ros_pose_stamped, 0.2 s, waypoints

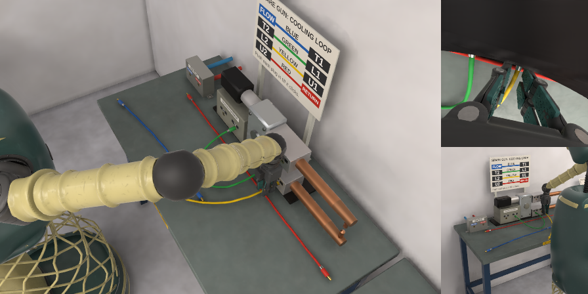R 816 -408 60, -1 0 -100, -2 -100 0, 21. Camera 227 -1034 1321, 34 54 -78, 85 -52 1
pose: {position: {x: 0.8156, y: -0.4075, z: 0.0603}, orientation: {x: 1.000, y: -0.009, z: -0.005, w: 0.002}}
gripper: {position: 0.0213}

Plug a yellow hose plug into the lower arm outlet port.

pose: {position: {x: 0.8150, y: -0.4075, z: 0.0610}, orientation: {x: 1.000, y: -0.008, z: -0.004, w: 0.001}}
gripper: {position: 0.0347}
